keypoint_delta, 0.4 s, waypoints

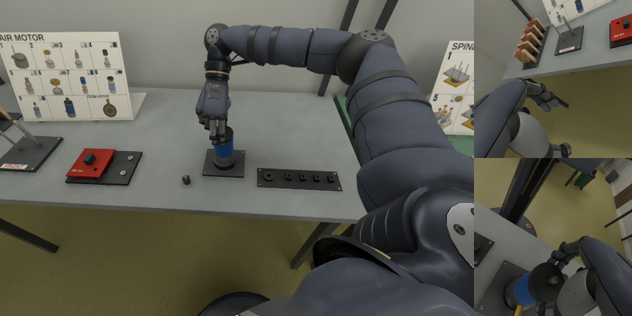R -42 392 422, 1 100 0, -16 0 -99, 53, tips 15 12 124, 24 80 126, 7 79 125, -10 40 61, -21 40 55. L -568 307 29, 1 100 0, 52 0 -85, 56, tips 15 -11 124, 24 -82 126, 7 -82 125, -10 -41 66, -21 -39 59. Base. Head -31 50. Camera 529, 0 76 64, 100 0 0

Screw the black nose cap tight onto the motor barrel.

R500500502540500455460500545t502522497i499488499m500489498r500501497l500501498 L501500500499499500499499501t500500500i500500500m500500500r500500499l500500500 B500500500
